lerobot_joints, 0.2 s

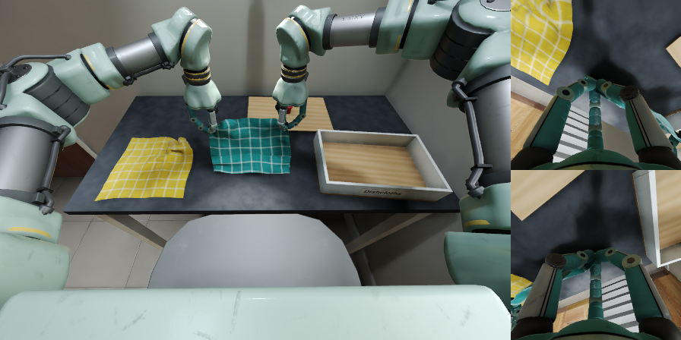R joints 110 19 -114 83 -96 94 0, 545 -102 895, -4 -3 -100, -88 -48 5, 3, tips 0 -10 144, 7 4 144, -8 4 144. L joints 92 27 -84 88 -131 124 -5, 536 137 895, -3 3 -100, 92 -40 -4, 0, tips 0 9 148, 7 -4 149, -5 -5 147. Torso joints 255. Base. Camera 100 -1 1280, 58 -1 -81, -1 -100 0
{"right_j1.pos": 110.0, "right_j2.pos": 18.9, "right_j3.pos": -114.2, "right_j4.pos": 82.9, "right_j5.pos": -96.1, "right_j6.pos": 93.9, "right_j7.pos": 0.3, "right_grip.pos": 2, "right_thumb_x.pos": 0.0, "right_thumb_y.pos": -10.3, "right_thumb_z.pos": 143.9, "right_index_x.pos": 7.4, "right_index_y.pos": 3.6, "right_index_z.pos": 143.9, "right_middle_x.pos": -8.2, "right_middle_y.pos": 4.3, "right_middle_z.pos": 143.7, "left_j1.pos": 92.4, "left_j2.pos": 27.1, "left_j3.pos": -83.8, "left_j4.pos": 88.1, "left_j5.pos": -131.0, "left_j6.pos": 124.0, "left_j7.pos": -5.5, "left_grip.pos": 0, "left_thumb_x.pos": 0.0, "left_thumb_y.pos": 8.6, "left_thumb_z.pos": 147.8, "left_index_x.pos": 7.0, "left_index_y.pos": -4.3, "left_index_z.pos": 148.5, "left_middle_x.pos": -5.4, "left_middle_y.pos": -5.1, "left_middle_z.pos": 147.2, "t1.pos": 255.1, "forward.pos": 0.0, "left.pos": 0.0, "turn_left.pos": 0.0}

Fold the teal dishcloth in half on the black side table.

{"right_j1.pos": 115.3, "right_j2.pos": 15.2, "right_j3.pos": -114.9, "right_j4.pos": 71.2, "right_j5.pos": -92.7, "right_j6.pos": 102.6, "right_j7.pos": -11.1, "right_grip.pos": 0, "right_thumb_x.pos": 0.0, "right_thumb_y.pos": -2.9, "right_thumb_z.pos": 140.1, "right_index_x.pos": -4.0, "right_index_y.pos": -2.4, "right_index_z.pos": 136.7, "right_middle_x.pos": 3.0, "right_middle_y.pos": -1.3, "right_middle_z.pos": 136.8, "left_j1.pos": 101.1, "left_j2.pos": 22.9, "left_j3.pos": -86.9, "left_j4.pos": 75.7, "left_j5.pos": -127.2, "left_j6.pos": 128.2, "left_j7.pos": -16.0, "left_grip.pos": 7, "left_thumb_x.pos": 0.0, "left_thumb_y.pos": -8.2, "left_thumb_z.pos": 138.3, "left_index_x.pos": -14.4, "left_index_y.pos": 7.7, "left_index_z.pos": 133.9, "left_middle_x.pos": 12.6, "left_middle_y.pos": 7.1, "left_middle_z.pos": 134.6, "t1.pos": 255.1, "forward.pos": 0.0, "left.pos": 0.1, "turn_left.pos": 0.0}
